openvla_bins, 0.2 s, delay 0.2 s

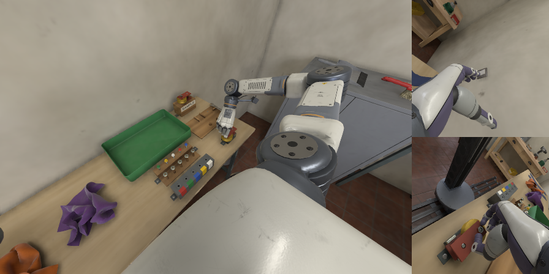R 108 -17 707, -1 63 78, -32 73 -60, 10, tips 18 29 107, 18 65 108, 7 43 74, -10 40 66, -21 39 60. L -633 114 -90, -85 -46 26, 52 -80 28, 96, tips 15 12 123, 21 -106 124, 4 -106 125, -13 -107 122, -28 -104 102. Base. Head -47 51. Camera 594, 0 -63 -77

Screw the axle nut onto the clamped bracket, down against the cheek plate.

128 128 128 128 70 58 27 128 128 128 128 128 128 128 128 128 128 128 128 128 128 128 128 128 128 128 128 128 255 128 128 128 128 128 128 128 128 128 128 128 128 128 128 128 128 128 128 128 128
